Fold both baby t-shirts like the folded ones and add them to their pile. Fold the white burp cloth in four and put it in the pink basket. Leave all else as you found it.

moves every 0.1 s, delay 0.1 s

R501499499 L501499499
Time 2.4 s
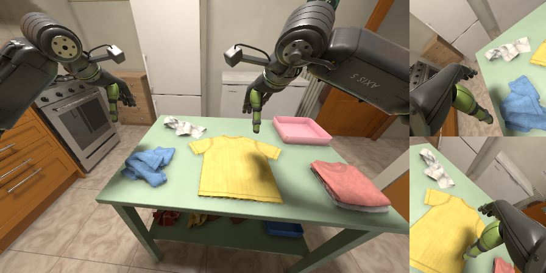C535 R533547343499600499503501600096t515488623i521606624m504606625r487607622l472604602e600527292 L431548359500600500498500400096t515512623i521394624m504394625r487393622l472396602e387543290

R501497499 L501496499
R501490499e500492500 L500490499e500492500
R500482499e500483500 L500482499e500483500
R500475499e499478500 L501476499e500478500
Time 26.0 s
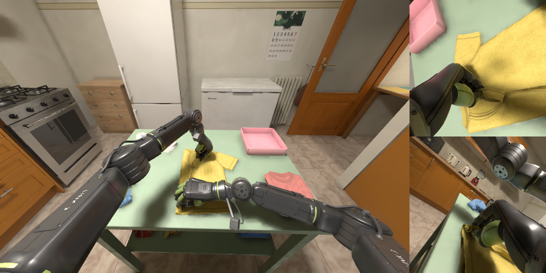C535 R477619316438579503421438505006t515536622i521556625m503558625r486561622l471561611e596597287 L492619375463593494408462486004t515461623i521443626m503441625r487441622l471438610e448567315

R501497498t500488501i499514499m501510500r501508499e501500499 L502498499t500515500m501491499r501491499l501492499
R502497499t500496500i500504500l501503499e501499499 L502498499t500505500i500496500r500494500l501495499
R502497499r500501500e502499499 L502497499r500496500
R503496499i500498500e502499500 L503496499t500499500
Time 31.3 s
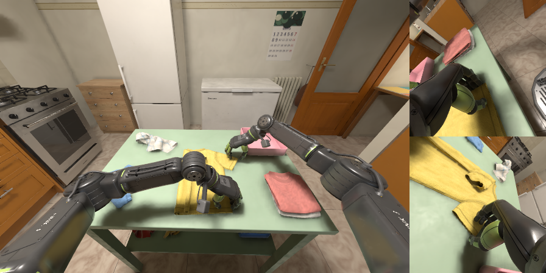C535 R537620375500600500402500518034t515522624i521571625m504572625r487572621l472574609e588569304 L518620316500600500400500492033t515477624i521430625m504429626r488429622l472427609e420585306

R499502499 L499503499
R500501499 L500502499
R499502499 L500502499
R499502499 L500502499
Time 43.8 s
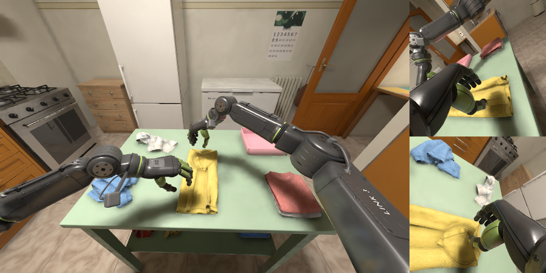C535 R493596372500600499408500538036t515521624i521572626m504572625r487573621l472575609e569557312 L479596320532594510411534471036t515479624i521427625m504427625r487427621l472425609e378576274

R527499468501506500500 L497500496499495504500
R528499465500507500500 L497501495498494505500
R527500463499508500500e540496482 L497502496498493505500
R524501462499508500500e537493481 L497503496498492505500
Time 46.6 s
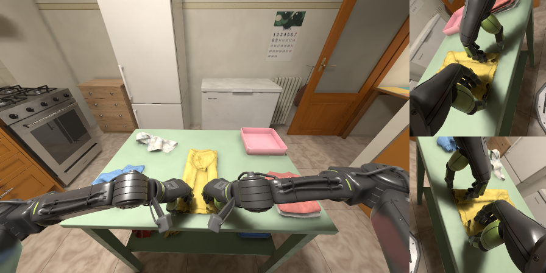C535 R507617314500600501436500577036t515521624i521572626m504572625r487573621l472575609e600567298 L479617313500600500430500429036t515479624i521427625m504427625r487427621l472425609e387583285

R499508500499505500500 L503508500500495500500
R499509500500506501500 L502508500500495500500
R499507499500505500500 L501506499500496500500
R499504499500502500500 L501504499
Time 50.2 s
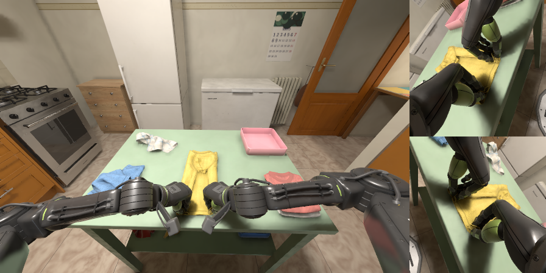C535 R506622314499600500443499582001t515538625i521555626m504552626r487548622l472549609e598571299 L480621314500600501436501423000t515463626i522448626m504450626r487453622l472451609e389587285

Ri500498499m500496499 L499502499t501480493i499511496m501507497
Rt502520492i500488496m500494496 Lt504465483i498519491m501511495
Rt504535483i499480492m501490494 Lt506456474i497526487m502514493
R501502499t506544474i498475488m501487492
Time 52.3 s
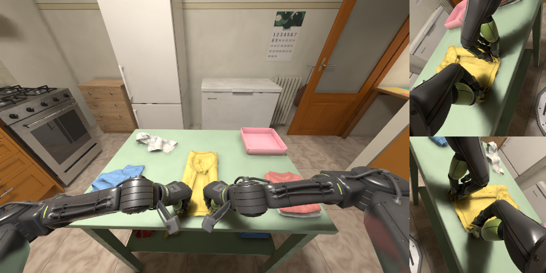C535 R506620314500600499442501582000t517542625i522555626m509552626r487547622l472549609e598570299 L480620314499600499435499424000t515459625i521448626m503454625r487453622l472451609e390586286

R499473502498497498500 L502474503498503502500
R499474503498498498500 L502475504498503502500
R499475505497498498500 L502475506497502502500
R499476506497498498500 L502476508497502503500
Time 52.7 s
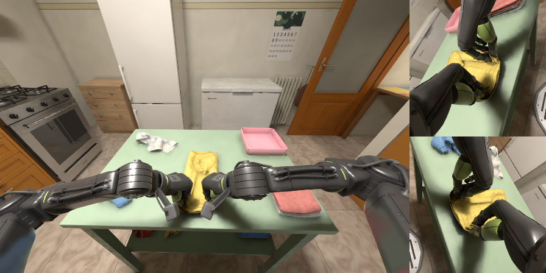C535 R505610315503600496440505580000t517542625i522555626m509552626r487547622l472549609e596563301 L480610315497600497432495427000t515459625i521448626m503454625r487453622l472451609e392580291

R500477508497499498500 L502477510497501503500
R500477510497499497500 L501477511497501503500
R500478513497499497500 L502478513497501503500
R500480514497499498500e496483502 L502480514498501503500
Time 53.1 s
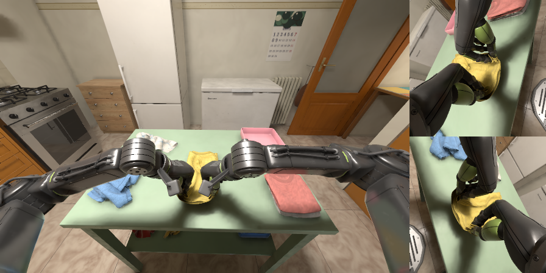C535 R505600319507599491438511578000t517542625i522555626m509552626r487547622l472549609e594556302 L481600319492599492431489428000t515459625i521448626m503454625r487453622l472451609e396574297

R500481515498499498500e496485502 L502481516498501502500
R501481515498499498500 L502482516498501502500
R501485513498499498500 L502485513498501502500
R501490509 L501490510
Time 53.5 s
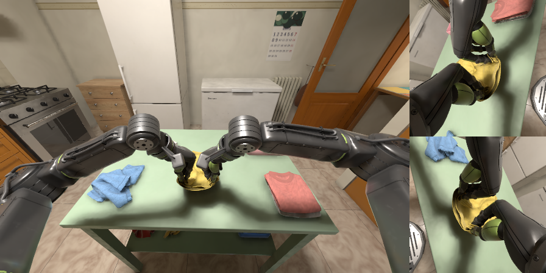C535 R505592325510599487437516576000t517542625i522555626m509552626r487547622l472549609e592550303 L481592326489599488430484430000t515459625i521448626m503454625r487453622l472451609e401569301

R501495505 L500495505
R500498501500500500500
R500499499
hold
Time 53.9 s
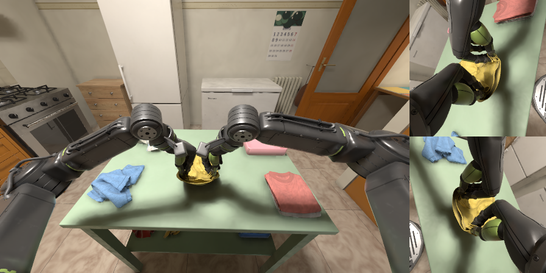C535 R505589328511598486437518576000t517542625i522555626m509552626r487547622l472549609e591549303 L481590329488598487430482431000t515459625i521447626m503454625r487453622l472451609e402568303

L501499499
hold
hold
L500499499
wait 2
B502500500
B511500500
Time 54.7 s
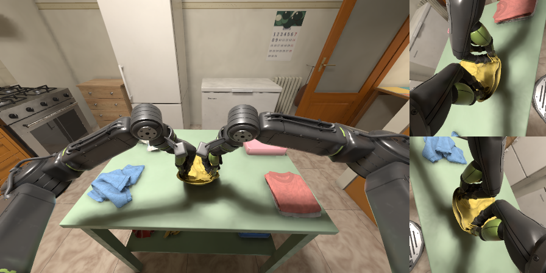C535 R505589328511598486437518576000t517542625i522555626m509552626r487547622l472549609e591549304 L481589329488598488430483431000t515459625i521447626m503454625r487453622l472451609e402568303

B523500500
B531500500
B529500500
B518500500
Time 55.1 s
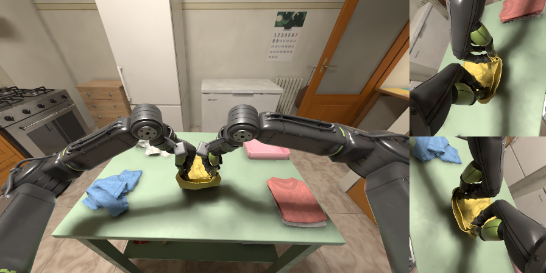C535 R505589328511598486437518576000t517542625i522555626m509552626r487547622l472549609e591549302 L481589329488598488430483430000t515459625i521447626m503454625r487453622l472451609e402568301

hold
hold
hold
hold
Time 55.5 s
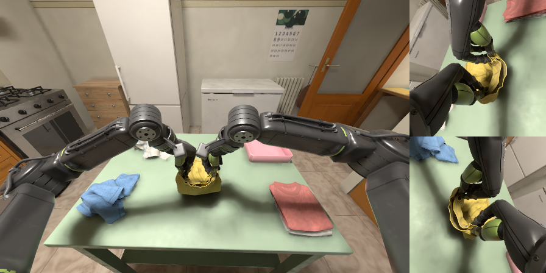C535 R505589327511598487437517576000t517542625i522555626m509552626r487547622l472549609e591548304 L481589328488599488430483431000t515459625i521447626m503454625r487453622l472451609e402567303

hold
hold
hold
hold
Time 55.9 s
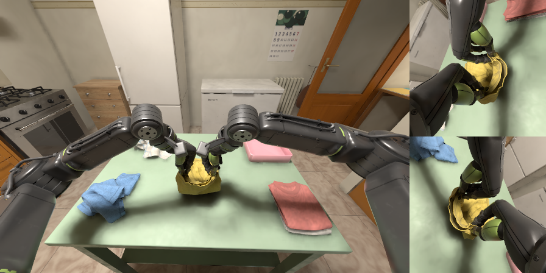C536 R505590328511598486437518576000t517542625i522555626m509552626r487547622l472549609e591549303 L481590329488598487430482431000t515459625i521447626m503454625r487453622l472451609e402568302

hold
hold
R501500505499500501500 L500499505499500499500
R503500511498501501500 L501500511497500498500
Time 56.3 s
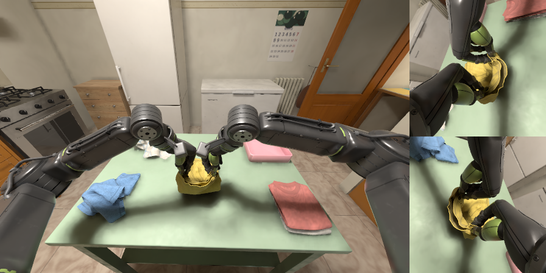C535 R505589328511598486437518576000t517542625i522555626m509552626r487547622l472549609e591549304 L481589329488598487430483431000t515459625i521447626m503454625r487453622l472451609e402568303

R505499517496501502500 L501500518496500497500
R505499521495501503500 L501500522495500496500
R505500524495501504500 L501500524494499495500
R504501524495501504500 L501500524494499495500
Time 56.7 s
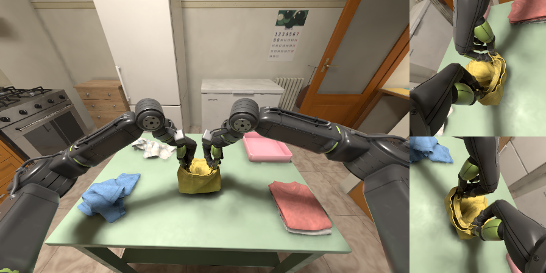C535 R507590336507598480437520575000t517542625i522555626m509552626r487547622l472549609e591550304 L482590337493598481429481432000t515459625i521448626m503454625r487453622l472451609e404569304

R504502524495501502500 L501501524494500496500
R503505523495501501500 L502504523495500497500
R502508522495501501500 L501507522496499498500
R502510521496500501500 L501510521496499499500
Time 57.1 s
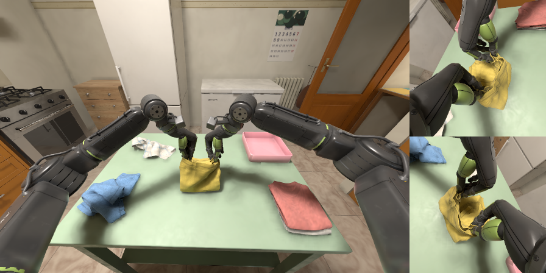C535 R508592346504596472438524574000t517542625i522555626m509552626r487547622l472549609e589553305 L483591348499596472429479433000t515459625i521448626m503454625r487453622l472451609e408570306

R502511520496500501500 L501512520496500499500
R503513520496501501500 L501514519496500499500
R502514519496501501500 L501515518496499499500
R502515518496500500500 L501515518496499499500
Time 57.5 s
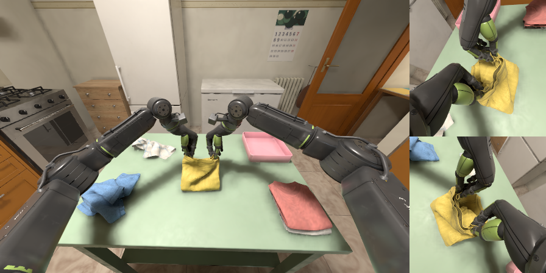C535 R509597355502594465438528573000t517542625i522555626m509552626r487547622l472549609e584557307 L483597356500594465429476434000t515459625i521448626m503454625r487453622l472451609e414571308

R501516517496500500500 L501515517496500499500
R502517516496500500500 L501516517496500499500
R502518515497500500500 L501517516496500500500
R502518515497500500500 L502518514497500500500
